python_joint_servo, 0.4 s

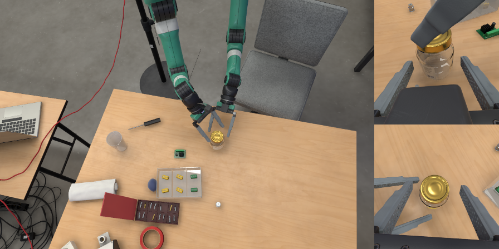R joints 20 16 118 -159 97 -23, 447 -268 132, 64 15 -75, 23 -97 0, 80. L joints -41 28 66 18 -35 -20, 435 -235 63, 53 -69 -50, -79 -61 0, 80. Torso joints 201. Base. Camera 777 -520 1182, -38 15 -91, 55 83 -9
right.servo_j([0.348, 0.287, 2.055, -2.770, 1.701, -0.403])
right.gripper.move(0.080)
left.servo_j([-0.716, 0.483, 1.145, 0.312, -0.610, -0.356])
left.gripper.move(0.080)
torso.move(0.201)
base.move(0.000, 0.000, 0.000)

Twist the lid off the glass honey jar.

right.servo_j([0.333, 0.200, 1.982, -2.774, 1.501, -0.436])
left.servo_j([-0.732, 0.671, 0.713, 0.451, -0.378, -0.513])
